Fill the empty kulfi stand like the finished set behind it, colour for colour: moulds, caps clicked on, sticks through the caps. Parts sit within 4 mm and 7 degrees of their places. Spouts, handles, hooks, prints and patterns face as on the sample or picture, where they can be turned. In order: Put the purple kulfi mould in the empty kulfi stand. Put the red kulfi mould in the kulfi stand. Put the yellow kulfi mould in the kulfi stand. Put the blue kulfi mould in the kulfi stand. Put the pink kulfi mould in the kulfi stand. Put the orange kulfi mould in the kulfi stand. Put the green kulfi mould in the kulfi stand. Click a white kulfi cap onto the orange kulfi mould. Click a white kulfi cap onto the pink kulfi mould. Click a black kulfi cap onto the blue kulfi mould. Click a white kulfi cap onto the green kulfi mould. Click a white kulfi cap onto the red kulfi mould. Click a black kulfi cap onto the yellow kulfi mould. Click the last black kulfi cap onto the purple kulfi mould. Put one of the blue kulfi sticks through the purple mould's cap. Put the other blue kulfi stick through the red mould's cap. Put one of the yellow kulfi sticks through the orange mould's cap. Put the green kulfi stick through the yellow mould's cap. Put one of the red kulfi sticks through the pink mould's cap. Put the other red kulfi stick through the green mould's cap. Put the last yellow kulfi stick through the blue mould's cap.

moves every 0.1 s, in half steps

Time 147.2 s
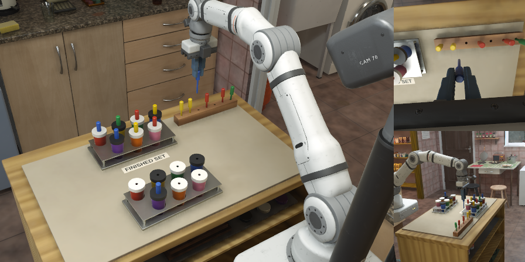C537 R510678562500600501584500555013e552610481

R464462409
R461478399502500501500
R460488397
R460498397
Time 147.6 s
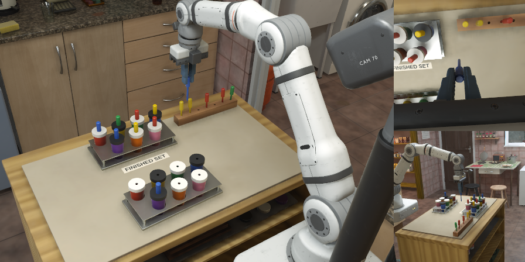C537 R501674541500600502584499555013e552597466

R460502397499498502500
R460506397
R460508397
R460510397
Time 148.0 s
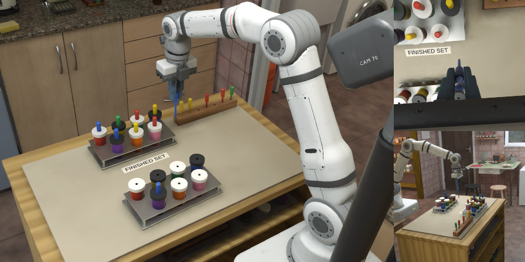C537 R494675522499600502583500555013e553589453

R460512397
R460512397501498503500
R460514397
R460514397
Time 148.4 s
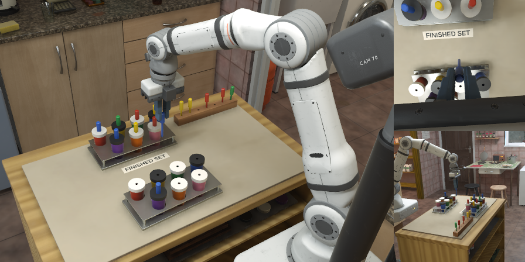C537 R484678497498600503583500556013e553585442

R460516397
R460516397
R462516398
R462516402
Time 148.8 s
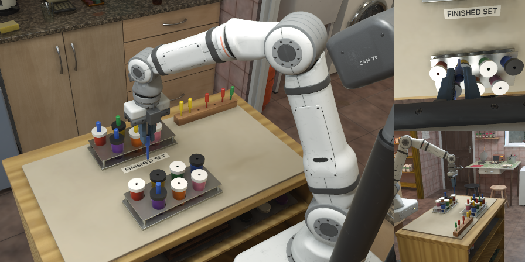C537 R475682475498600503583499556013e551584433

R462516408499498502500
R472514429
R483510452
R493506478
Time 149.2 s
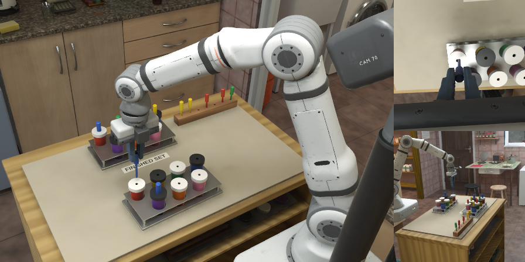C537 R470685461498600503582500557013e549584428

R496502492
hold
hold
R501508496
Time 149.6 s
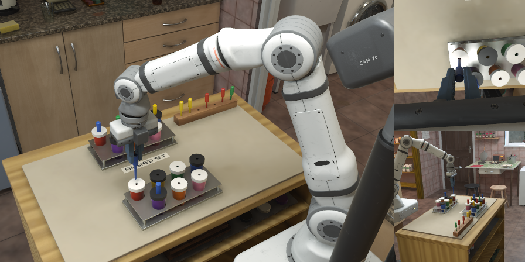C537 R470685461498600503582500557013e548584428

R503518492
R503522492
R501520498
R500528500
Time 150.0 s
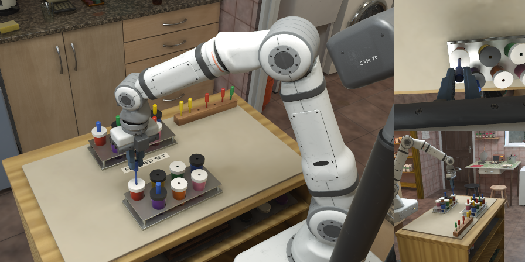C537 R470689460498600503582500557013e547584428

R500540500
R500548500
R500546500
R500536500
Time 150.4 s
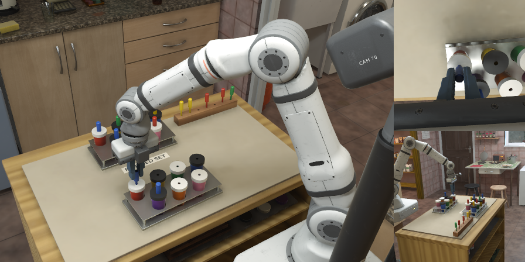C537 R470699460498600503582500557013e543586430

R500524500
R500512500
R500506500500500500510
hold
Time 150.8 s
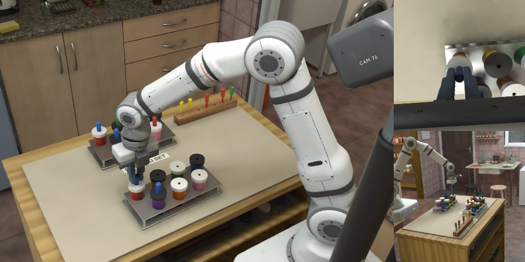C537 R470702460498600503582500557013e541587430

hold
hold
hold
hold
R500482500
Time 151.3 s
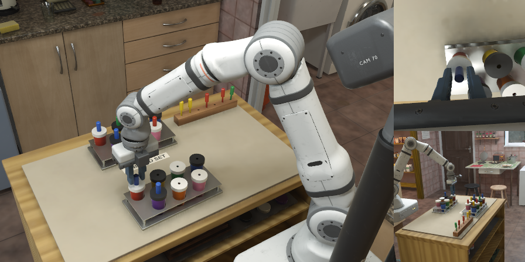C537 R470702460498600503582500557023e541587431

R502466501
R502464505
R505472517
R511484542
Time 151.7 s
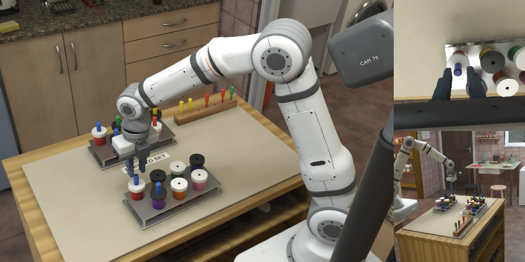C537 R471695461498600503582500557023e544586430

R519490566
R525498587
R527502598501502498500
R528504603
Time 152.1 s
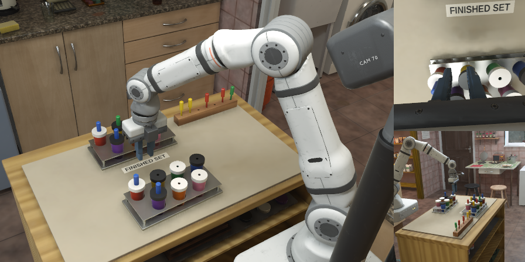C537 R475695478498600503583500556023e545587437

R527504605
R529506604498500499500
R529508604
R528508603501502498500
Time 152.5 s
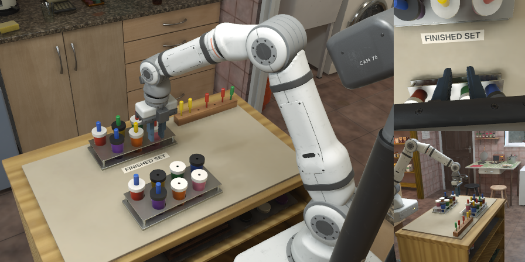C537 R481696498498600501583500556023e545591448

R528506601501502498500
R528506601
R529506604500502500500
R528508603
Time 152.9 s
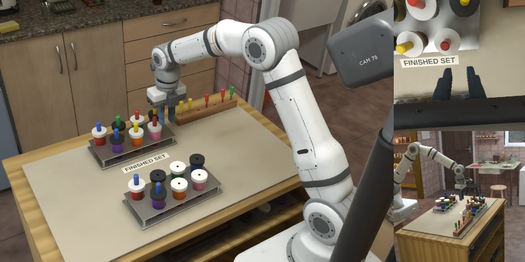C537 R488697523499600501584500555023e544597460

R528508601
R528508601501500498500
R528508601
R527508598
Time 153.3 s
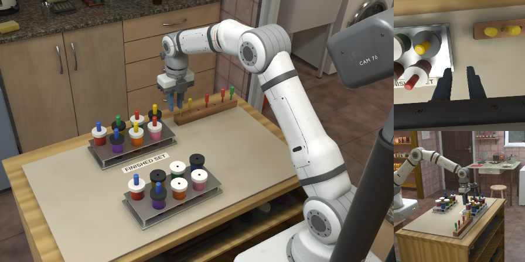C537 R494699544500600500584500555023e544607473

R525508591500502500500
R520506571
R512506544
R505504521
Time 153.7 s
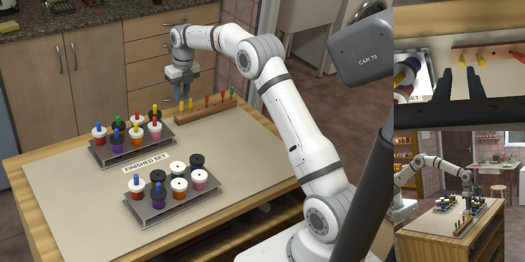C537 R498701559500600500584500554023e544617483

hold
hold
R501498498
R501500498
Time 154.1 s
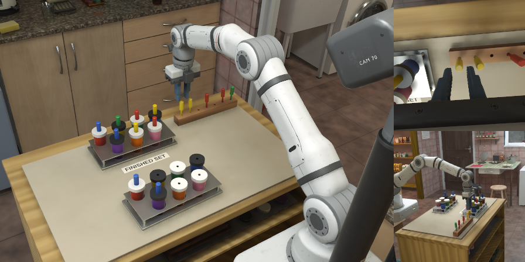C537 R498701561500600500584500554023e544617483

R499512502
R499524504
R499528502
R500526500
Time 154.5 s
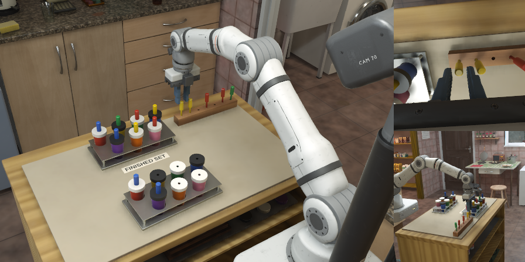C537 R498705561500600500584500554023e544619484

R501522498
R500518500500500500477
R500510500
R500504500
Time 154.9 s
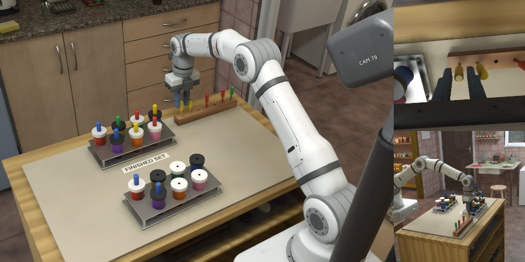C537 R498709561500600500584500554023e543620485

hold
hold
hold
hold
hold
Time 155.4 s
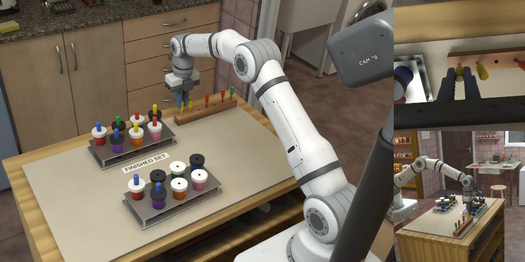C537 R498709561500600500584500554013e543620485

R500484500
R500466500
R501452498
R503450492
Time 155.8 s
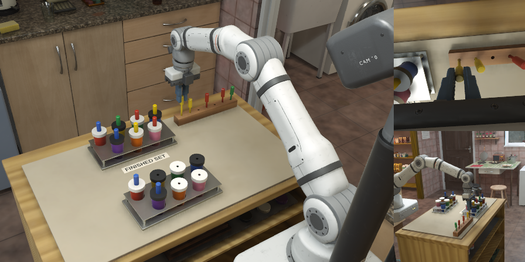C537 R498702561500600501584500554013e544618484

R502454475
R501464454
R501468426
R500472404
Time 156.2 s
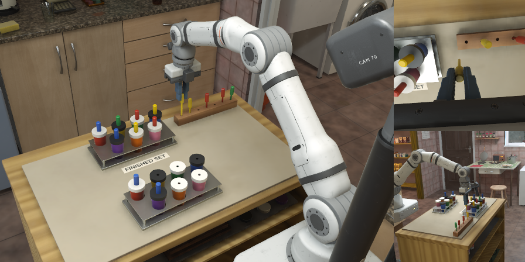C537 R498694549500600501584500554013e546609476

R500474396500498500500
R501476394
R502478397500498500500
R503480395
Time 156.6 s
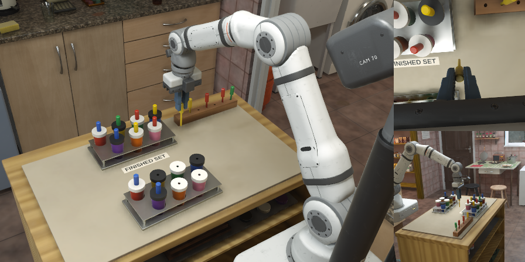C537 R498689527500600502583499555013e550594460

R501482394501500503500
R501482394
R501482394
R501482394500498500500
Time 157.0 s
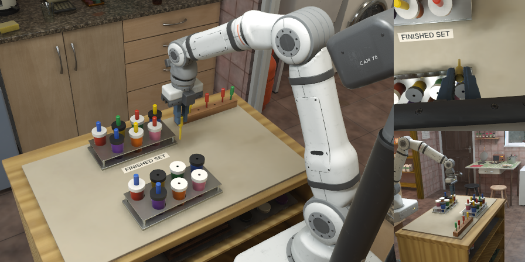C537 R498686504498600503584500555013e556585445

R501484394
R501486394
R501488394499498502500
R501490394
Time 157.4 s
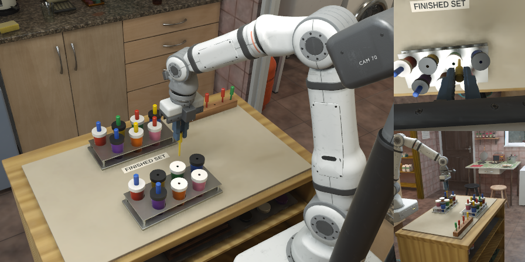C537 R498683484498600504583500556013e564579431

R500496396
R499502406500500500500
R499510432
R499512460
